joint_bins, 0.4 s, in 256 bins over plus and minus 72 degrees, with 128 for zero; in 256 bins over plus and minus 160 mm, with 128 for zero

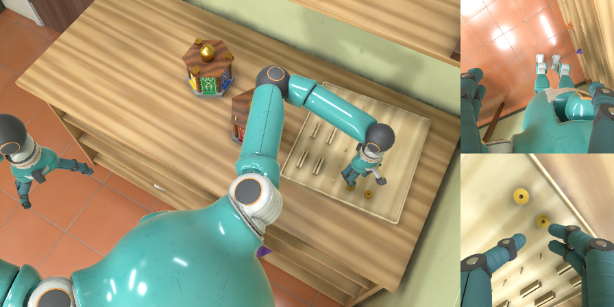R joints 98 54 116 121 93 84 -60, 66 -592 81, -1 -1 -100, 7 100 -1, 28, tips 0 -23 145, 12 22 147, -12 22 146. L joints 131 71 -58 121 -47 106 -1, 300 145 376, 0 0 -100, 0 -100 0, 126, tips 0 75 145, 12 -74 147, -12 -74 147. Torso joints 436. Base. Camera -225 -51 1257, 41 -19 -89, -47 -88 -3

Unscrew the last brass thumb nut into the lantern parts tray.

145 96 112 139 119 134 155 57 128 128 128 128 128 128 128 128 128 128 128 128 128 128 128 128 255 128 128 128 128 128 128 128 128 128 128 128 128 128
